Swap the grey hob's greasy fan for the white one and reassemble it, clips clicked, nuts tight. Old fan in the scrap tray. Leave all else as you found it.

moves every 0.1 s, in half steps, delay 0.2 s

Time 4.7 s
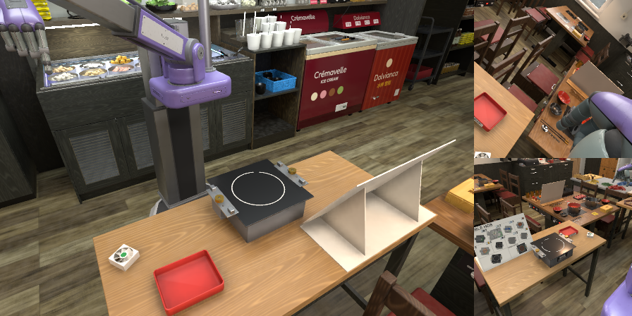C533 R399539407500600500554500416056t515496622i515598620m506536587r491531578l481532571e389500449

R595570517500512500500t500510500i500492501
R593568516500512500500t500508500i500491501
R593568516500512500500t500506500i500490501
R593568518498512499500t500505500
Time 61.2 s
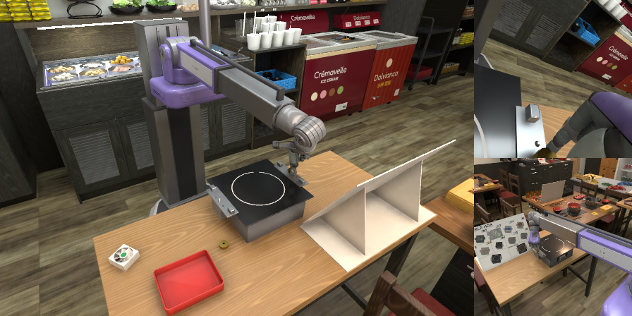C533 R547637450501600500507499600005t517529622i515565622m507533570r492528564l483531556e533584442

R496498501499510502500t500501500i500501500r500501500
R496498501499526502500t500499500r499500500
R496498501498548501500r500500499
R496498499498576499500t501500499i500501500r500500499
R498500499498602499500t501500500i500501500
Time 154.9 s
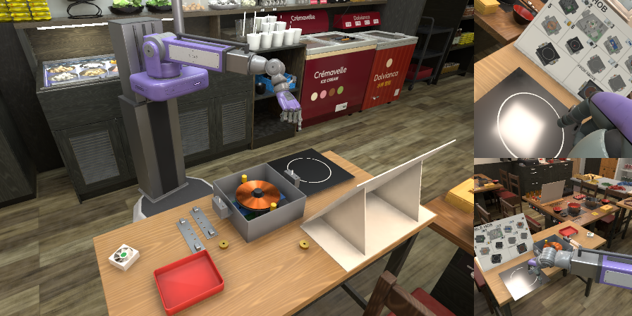C533 R554626514500600500549500413065t515490622i516603619m506536587r491531579l482533571e514575548

B538457502
B540455502
B539458501
B534463501
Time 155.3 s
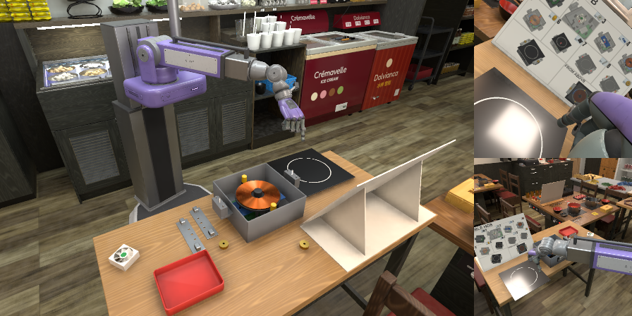C533 R553627492500600500549500413065t515490622i516603619m506536587r491532579l482533571e514575529

B526471501
B517481501
hold
hold
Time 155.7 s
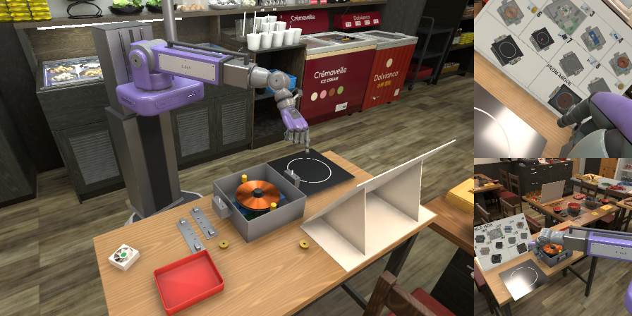C533 R553627473500600500550500413065t515490622i516603619m506536587r491532579l482533571e513575508

hold
hold
hold
hold
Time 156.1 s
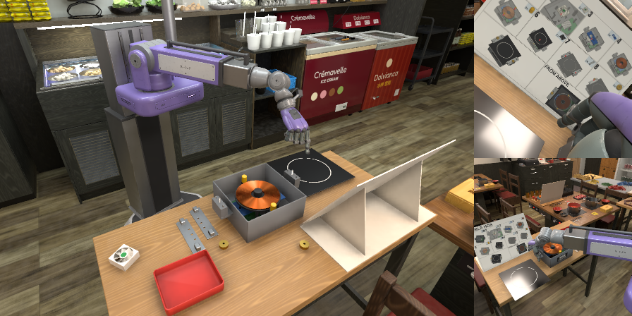C533 R553627473500600500550500413065t515490622i516603619m506536587r491532579l482533571e513575506

hold
R472502488500520500500t500503500i500498501
R446504474500542500500t500506500i499495502
R421508461500564500500t500509500i499492502
R409510457500574500500t500510500i499491503
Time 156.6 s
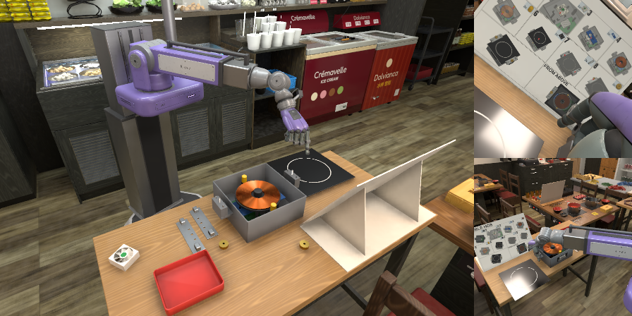C533 R550627471500600500543500410063t515492622i516602619m506536587r491532579l482533571e512576506

R402514454500580500500t500511500i500490502
R401514453499580502500t500511500i500492502
R401514451499582502500t500510500i500492501
R401514451499582502500t500508500i500492501
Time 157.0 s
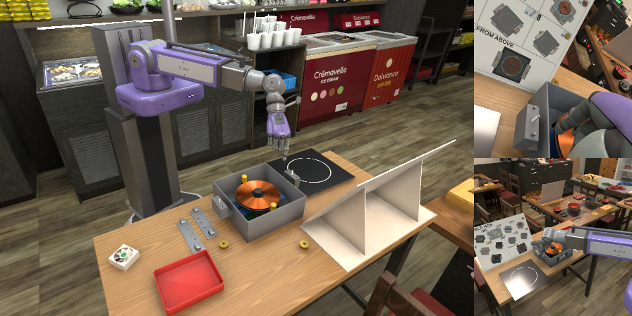C533 R533630463501600501496501400044t515504622i515591622m506536587r491532579l482533571e508578502

R401516451499582502500t500506500i500490501
R404518455501578503500t500505500i500489500
R422522464501564503500t500505500i500489500
R442524472501546503500t500505500
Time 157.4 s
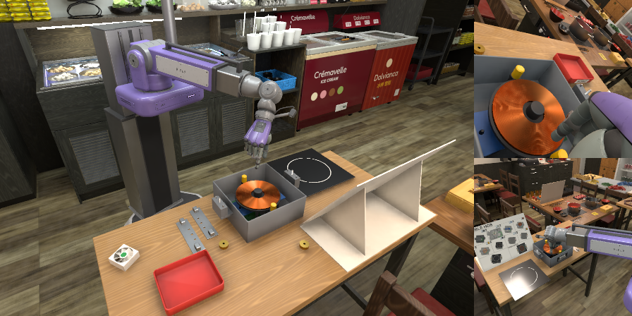C533 R517633455501600500451501413031t515513622i515582623m506536587r491532579l482533571e506580495

R468518483499526502500t500506500i500495500
Rt500507500i500498500
Rt500501499i500493499m500500499r500500499
Rt502517494i503479495m500499496r500499496l501499497
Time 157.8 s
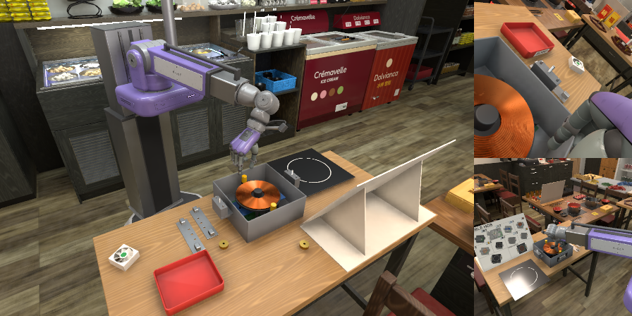C533 R506637450501600500425501434019t515520622i515571623m506536587r491532579l482533571e504583486

Rt500502500i500501500m501500500r500500499l501500500
R497508501t500507499i500498500m501500500r500500499l501500500
R497526501t499494502i498512502m500501502r500500501l500500502
R497538501
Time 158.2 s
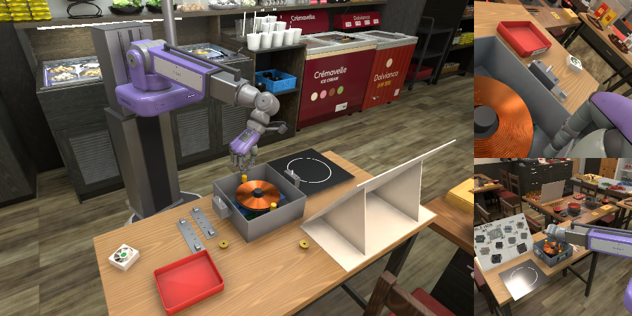C533 R506637449500600500424500435001t516531620i517558621m506536585r491531577l482532569e504584486

R500538500
R500526500t500498501
R497512501
R497502501
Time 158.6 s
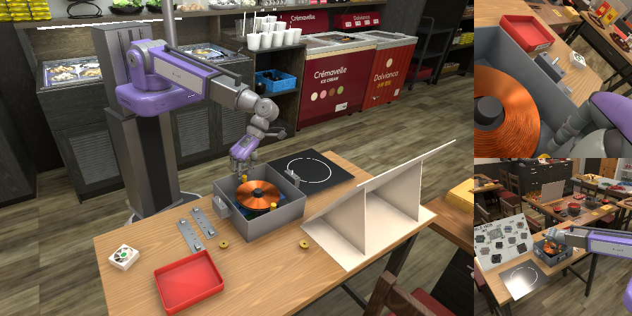C533 R505643450500600500424500435012t515526621i515569623m506537587r491531578l482532570e504589486

hold
hold
Rt500505500i500497500
R498498499t500506500i500496500
Rt500506500i500496500
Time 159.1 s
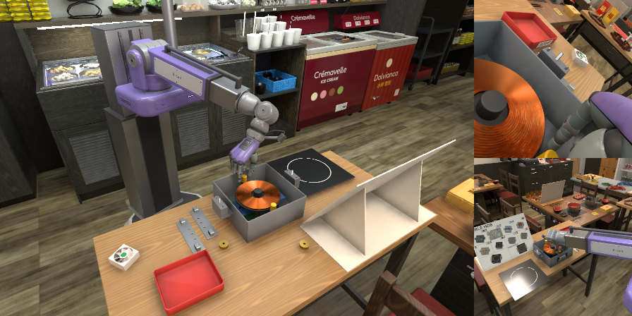C533 R506645450500600500424500435013t515525622i515569623m506537587r491531578l482532570e504590486

Rt500505500i501495500
Rt500505500i501495500
Rt500505500i501495499
Rt500500499i500499500
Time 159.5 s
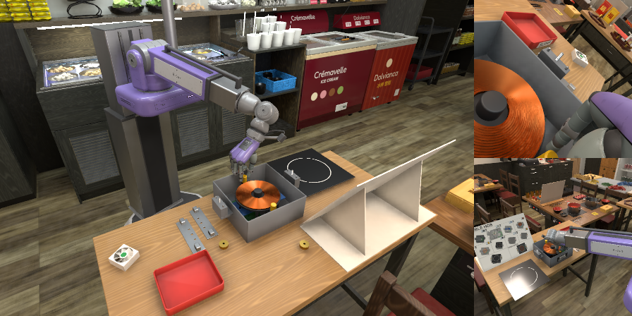C533 R506645450500600500424500435003t515532622i516564622m506537587r491531578l482532570e504590486

Rt501515494i502484496m500499498r500500498l501500499
Rt504530484i506468487m500498496r500499496l501499496
Rt506540476i509458478m500498496l502499496
Rm500498496r500499496l502499496
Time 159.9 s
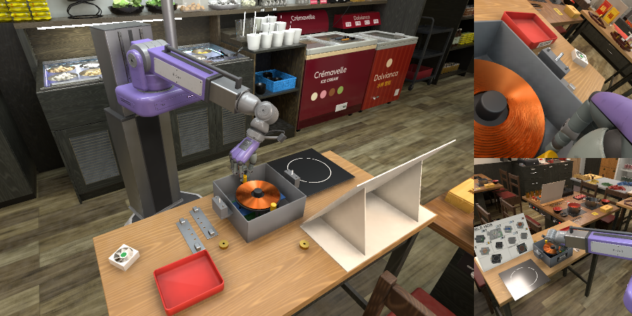C533 R505645450500600500424500435000t515534622i516561622m506536586r491531578l482532570e504590486

Rt507540475i509459477m500498496r500499496l502500496
R498498499m500499496r500499496l501500496
Rm500499496r500499496l501499496
Rm501499496r500499496l500499496
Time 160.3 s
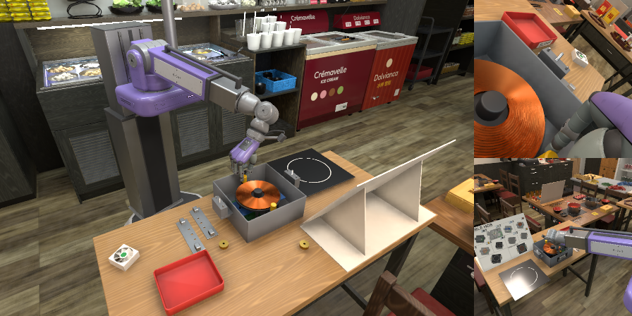C533 R506645450500600500424500435000t515535621i516561622m506534580r492530573l484531564e504590486

Rm501499496r500499496
Rm500499496r500499496l500500498
Rm500499496r500500496l501501498
hold
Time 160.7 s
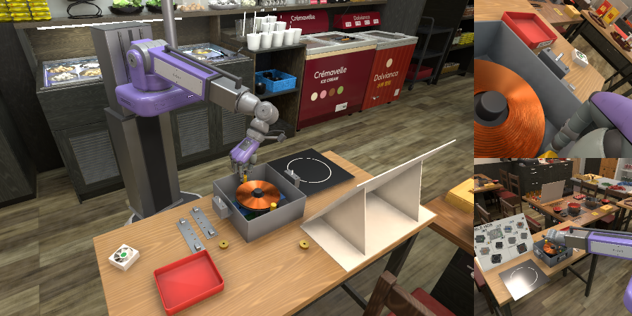C533 R505645450500600500424500435000t515535622i516560622m507532574r492528568l483530559e504590485

Rm500500497r500500496l500501499
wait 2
R500452500
R500414500
R497420501
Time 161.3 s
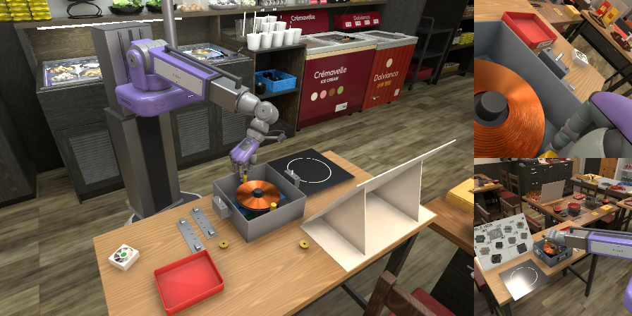C533 R505645450500600500424500435000t515535622i516561622m507532571r492528565l483531556e504590485

hold
R498494499
hold
hold
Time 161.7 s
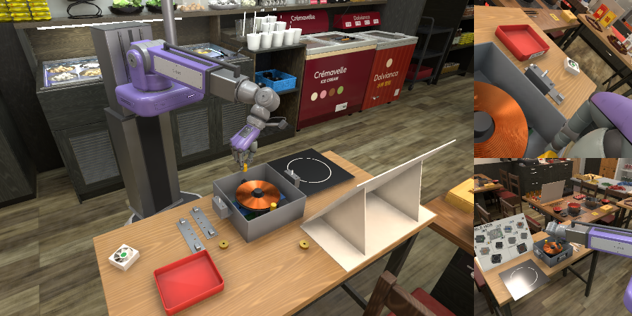C533 R506633450500600500424500435000t515535622i516560622m507532571r492528565l483531556e504580486

hold
Rt506537478i508461480m500500499r500501498
Rt505530484i506469486l501500500
Rt503523489i504476491
Rt502519492i503481494m500500499
Rt502516494i502483495
Rt503513495i501486496
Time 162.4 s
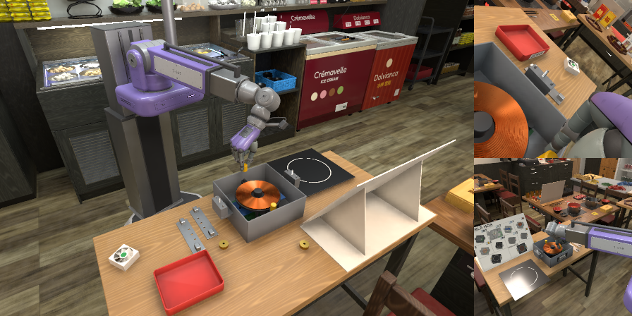C533 R506633450500600500424500435000t515535621i517561622m507532570r492529564l483531556e504581486

Rt503512496i502487497l500500501
Rt502511496i501489497
Rt501510497i501490498
R488494489t501510497i501492498
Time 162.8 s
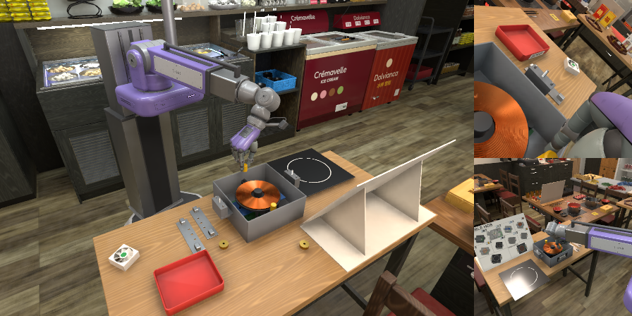C533 R506633450500600500424500435000t515534622i516561622m507532570r492529564l483531556e504581486

R472484472
R452478450t501510497i501493498m500500501l501500501
R434476432l501500502
R425478423m500500502r499500500
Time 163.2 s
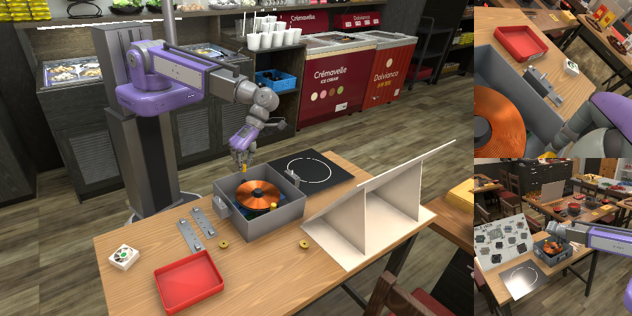C533 R503632446500600500424500435000t515533622i516561622m507532570r492529564l483531556e500579482

R421480418
R421484418
R419490417
R421504418l501500502
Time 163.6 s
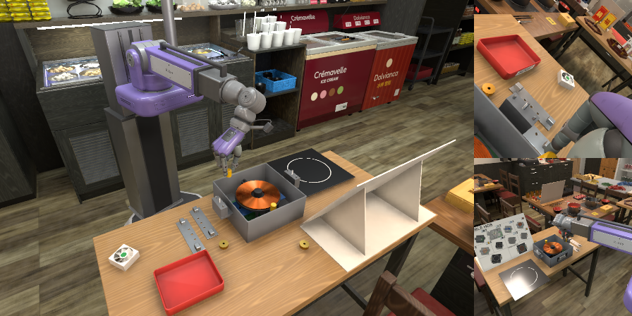C533 R491628433501600500424501435000t515533622i516561622m507532571r492529565l483531557e491576472

R423522422
R426542425
R430558430
R436566433
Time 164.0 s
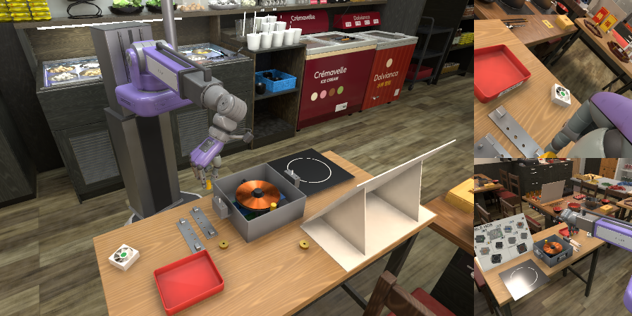C533 R474630416501600501424501435000t515533622i516561622m507532571r492529565l483531558e476579456

R437570435
R438572436
R440574437497500501500
R445572445
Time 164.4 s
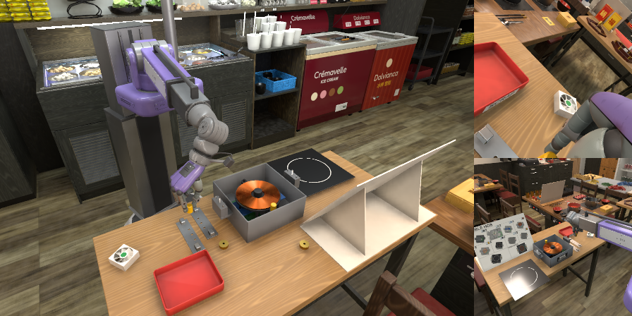C533 R461643403501600500424501435000t515533622i516561622m507532571r492529565l483531558e467590444

R458566455
R472552472
R487540486
R495524497
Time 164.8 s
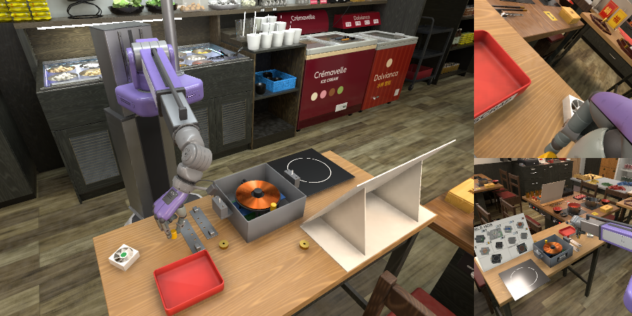C533 R452656392500600500424500435000t515533622i516561622m507532571r492529565l483531558e460601436

hold
hold
hold
Rt501507498i501495499m500500501r500500499l500500501
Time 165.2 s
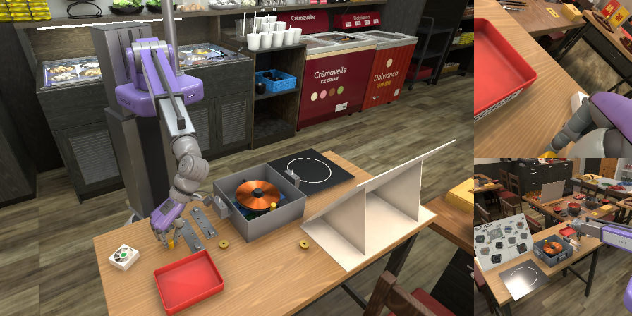C533 R451660391500600499424500435000t515533622i516561622m507532571r492529565l483531558e460604435

Rt500502500i500498500
Rt500499500i500501500m500500499r499500500l501500500
Rm500500499r499500500l501500500
Rt500499500r500500499
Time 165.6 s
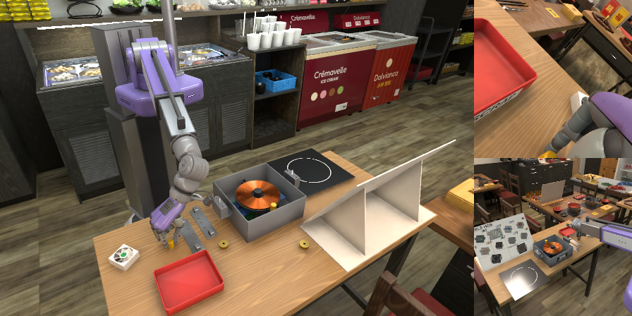C533 R451660391500600499424500435000t515533622i516561622m507532572r492529565l483531558e460604435

Rt500499500i500501500r500500499
Rt500497500i499503501
Rt500494500i499507501m500501503r500500503l500500503
Rt500494500i499507501m500499507r500500505l500500505
Rm500502510r500502509l500500507
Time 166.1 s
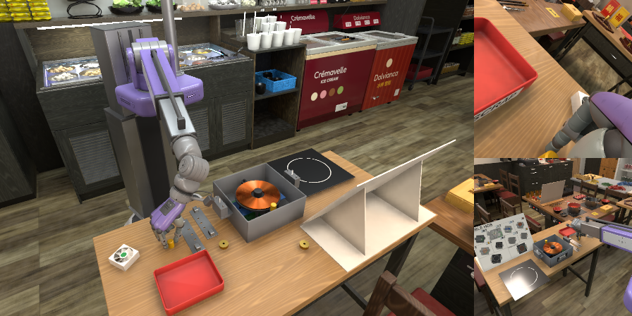C533 R451661391500600499424500435003t515530622i516564623m507532571r492529566l483531558e460604435

Ri500502500m500501505l500501508
Rm500501504r500502506l500501505
Rm499501503l500502506
Rl500501502
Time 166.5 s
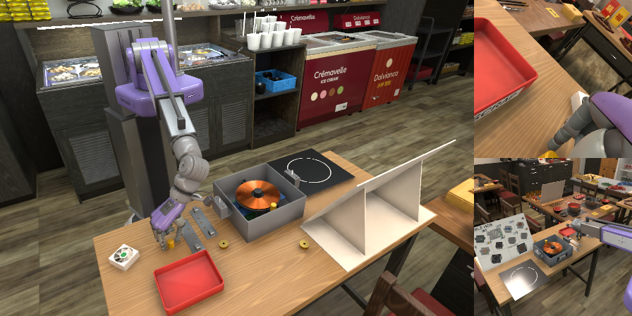C533 R451661391500600499424500435012t515525622i515570623m507533580r492531575l482531567e460604435

R499496502m500501503r499500501l500501502
R499480502m500501503l500500502
R504458502m500501503
R525436508m500501502
R549424514m500501501
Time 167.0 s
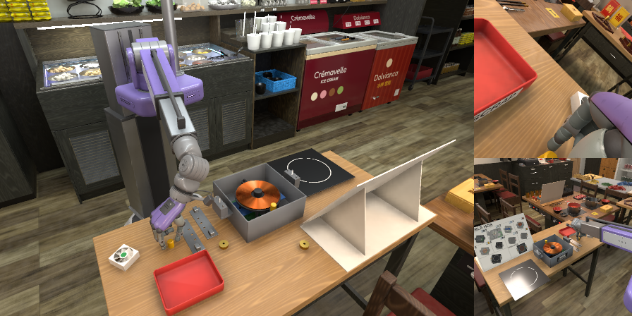C533 R451658392500600499424500435013t515525622i515570623m506535585r491531578l482532570e460601435

R574420523m500501501
R590422526
R596428527
R600432529
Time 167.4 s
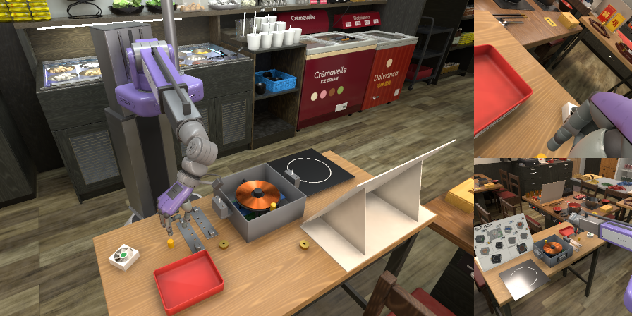C533 R459646394500600499424499435013t515525622i515570623m506536586r491531578l482532570e467592438

R603442531
R607456533
R611478533
R616496533503500499500
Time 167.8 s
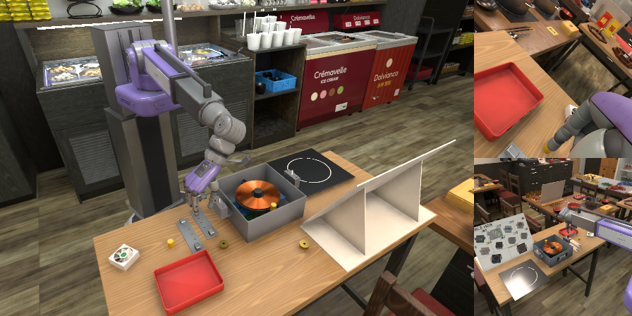C533 R479633399500600499424499435013t515525622i515570623m506536587r491531578l482532570e484581442

R616510533
R616514533
R617514536
R610516535
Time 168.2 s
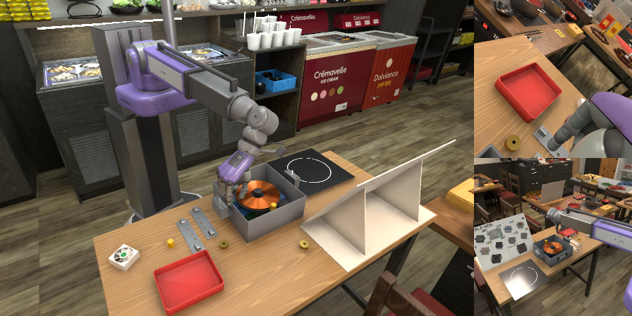C533 R501631406500600500424500435013t515525622i515570623m506536587r491531578l482532570e503579446

R592520527
R567524519
R533516510
hold
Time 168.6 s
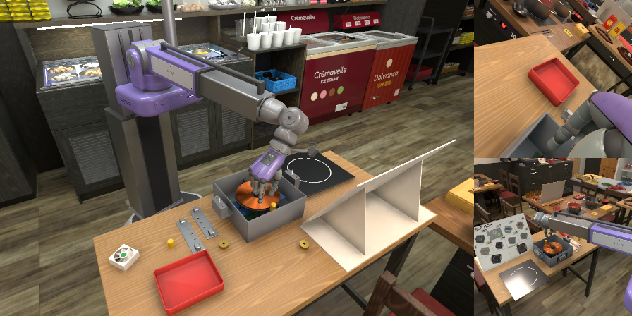C533 R522635412499600500424500435013t515525622i515570623m506536587r491531578l482532570e523582450

hold
R497498501
hold
hold
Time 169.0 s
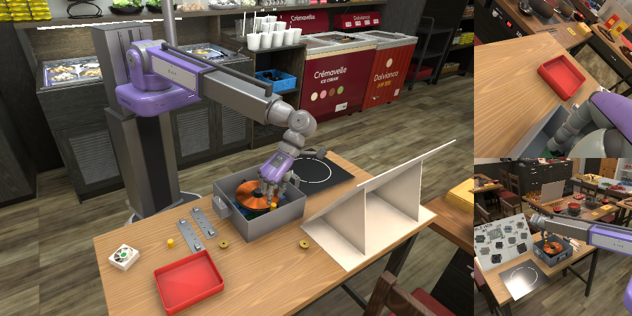C533 R527637414500600500424500435013t515525622i515570623m506536587r491531578l482532570e527584451

R497516501
R497534501
R498540499
R498532499
R497518501
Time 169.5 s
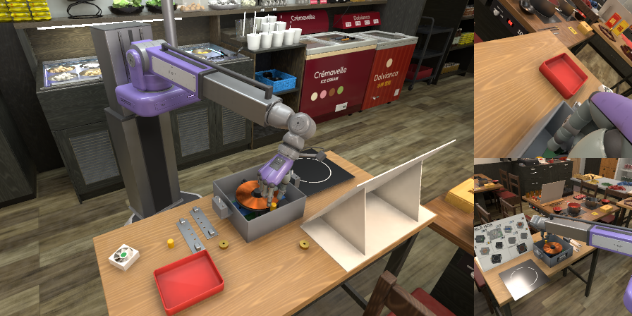C533 R527642414500600500424500435013t515525622i515570623m506536587r491531578l482532570e527589451

R497506501
hold
hold
hold
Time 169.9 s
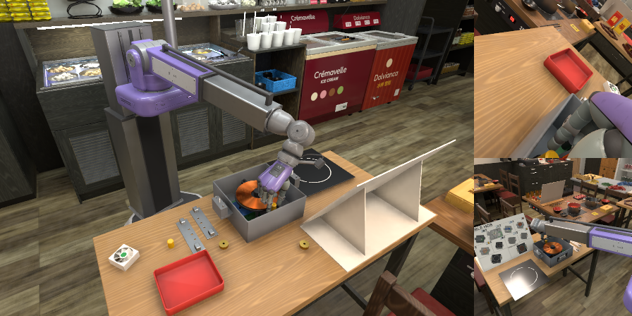C533 R527645413500600500424500435013t515525622i515570623m506536587r491531578l482532570e527591451

hold
hold
R497496501
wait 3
Rt500505500i500497500
Rt500506500i500495500
Rt500506500i500495500
Rt500505499i500495499
Rt500505499i500495499
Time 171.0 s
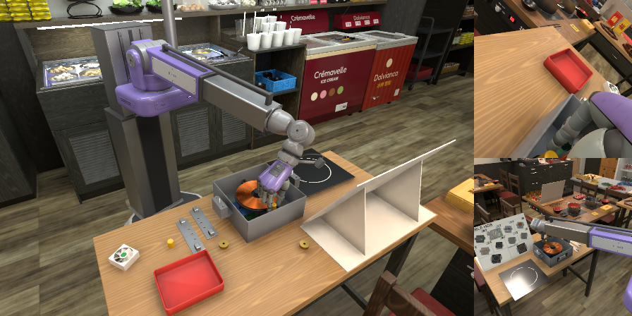C533 R527645414500600500424500435006t515530622i515566623m506536587r491531578l482532570e527591451

Rt500505500i500498500
Rt500501500i499505500
Rt502514494i502489497m500499498r500500498l501500499
Rt504529485i505472490m500498496r501499496l501500497
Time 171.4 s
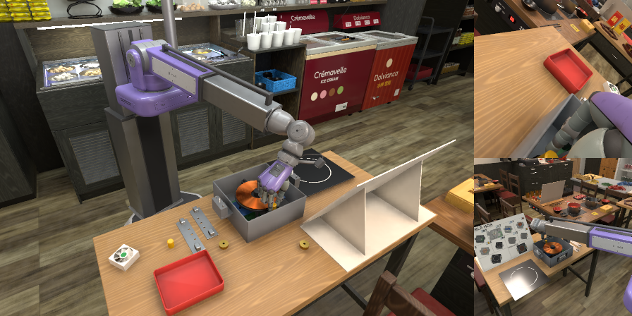C533 R527645414500600500424500435002t515533622i515564622m506536587r491531578l482532570e527591451

Rt506538476i508461481m500498496l502499496
Rm500498496r500499496l502499496
Ri508462481m500498496r500499496l502500496
Rm500498496r500499496l501499496
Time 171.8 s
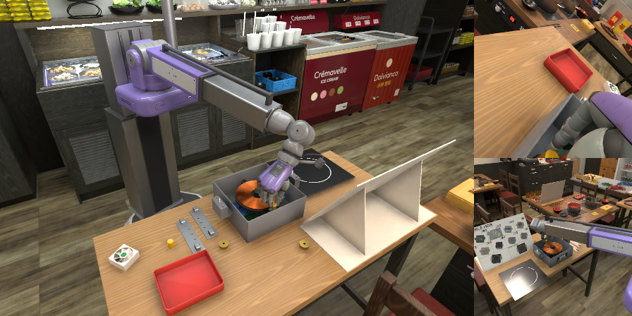C533 R527645414500600500424500435000t515536621i516562622m506534583r492530575l483531567e527591451

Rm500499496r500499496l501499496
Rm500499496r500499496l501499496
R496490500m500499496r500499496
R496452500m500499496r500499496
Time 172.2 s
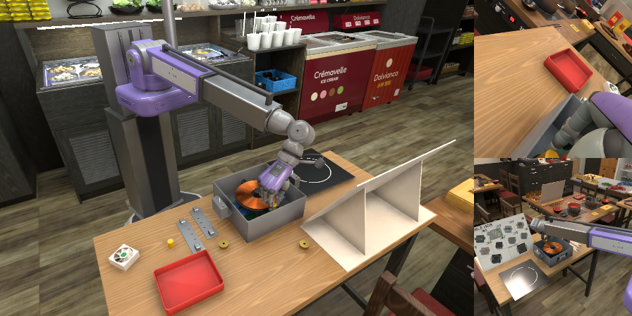C533 R527645414500600500424500435000t515537621i516562622m507532578r492529570l484530561e527591451

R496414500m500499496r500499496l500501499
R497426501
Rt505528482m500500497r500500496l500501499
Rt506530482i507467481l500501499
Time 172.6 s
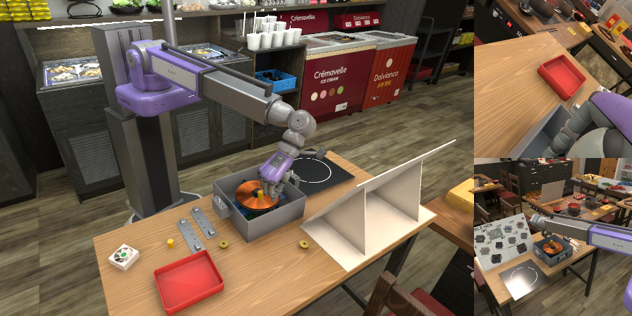C533 R527634414500600500424500435000t515546617i517553620m506532573r492528567l484530558e526581451

Rt500492506i499506502m500504514r499503511l499502513
Rt501495505i500502501r499503512
Rt500498504i500498500
Rt501512495i502487495m500502506r500501501l500501503
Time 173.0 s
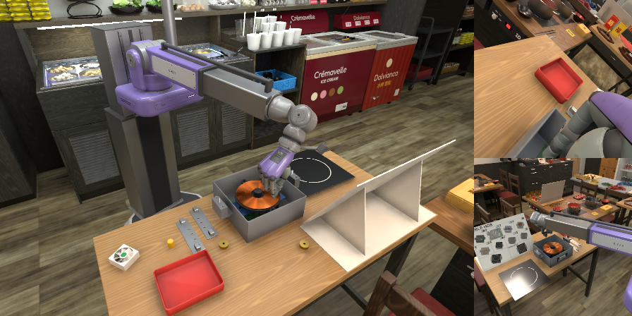C533 R527633414500600500424500435000t515543620i517556621m507533577r492529572l483531564e527581451

R496498503500498500500t502523489i504479491m500500501r500499497l500500499
R492496511500480500500t501513493i502489496r500499497
R484496523500456500500t499494499i499508502m500500502r500500499l500500501
R477494535500434500500t499479500i498522503m500501504r500501501
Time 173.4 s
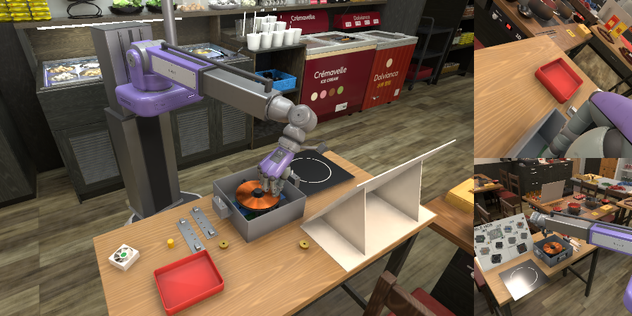C533 R527633414500600500425500434000t516542622i517551620m506535583r491531577l482532568e527581451

R472494542500420500500t499478501i498524503r500501502
R472494544499414497500l500501502
R471496543499414497500i499506500
R472496544499414497500t500498500
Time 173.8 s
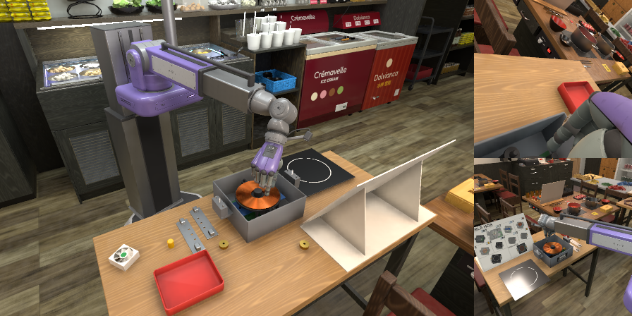C533 R523633420499600500461500408016t515523622i516573623m506536586r491531578l482532570e514580462

R472498544500416500500
R474504536500428500500
R481512528501446498500
R488512514501470498500
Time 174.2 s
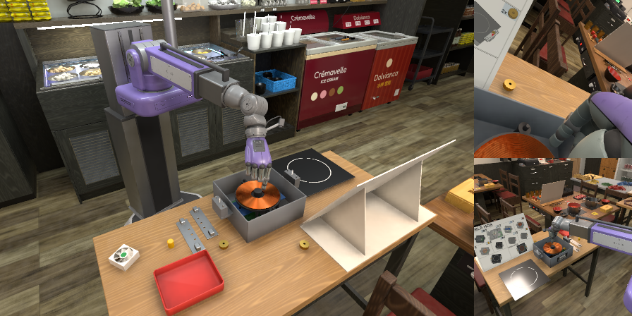C533 R518632429499600500517500401022t515519622i515575623m506536586r491532579l482533570e494580473

R495506506
Rt500501500
R500498500501500498500
R498498499
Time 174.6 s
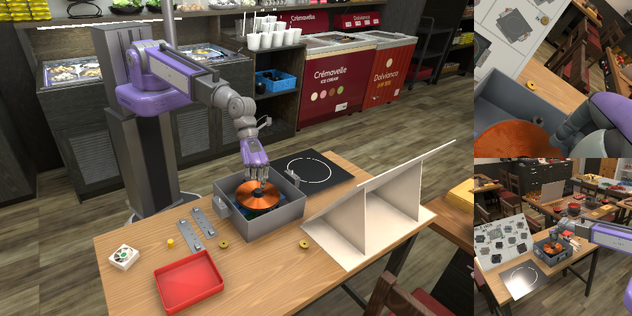C533 R516634431500600500535500406021t515519622i515575623m506536586r491532579l482533570e486581474

hold
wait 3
R499500502
hold
hold
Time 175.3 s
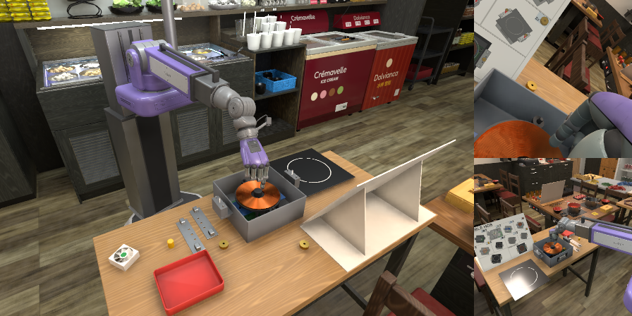C533 R516634431500600500535500406021t515520622i515575623m506536586r491532579l482533570e486581474

hold
R498510499
R497522501
R497530501
R497534501
